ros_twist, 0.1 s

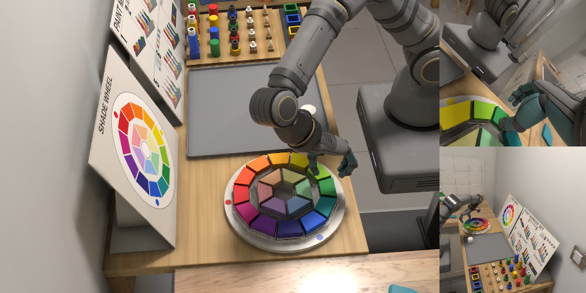R 310 243 75, 0 0 -100, -100 1 0, 34, tips 13 16 105, 18 63 105, 4 63 105. Base. Camera 468 880 865, 5 -67 -74, -100 2 -8

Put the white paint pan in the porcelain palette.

twist: {linear: {x: 0.012, y: -0.204, z: 0.022}, angular: {x: 0.01, y: 0.00, z: -1.04}}
gripper: {position: 0.034}
thumb: {thumb_x: 0.000, thumb_y: 0.000, thumb_z: 0.000}
index: {index_x: 0.000, index_y: 0.000, index_z: 0.000}
middle: {middle_x: 0.000, middle_y: 0.000, middle_z: 0.000}
cmd_vel: {linear: {x: 0.000, y: 0.000}, angular: {z: 0.00}}
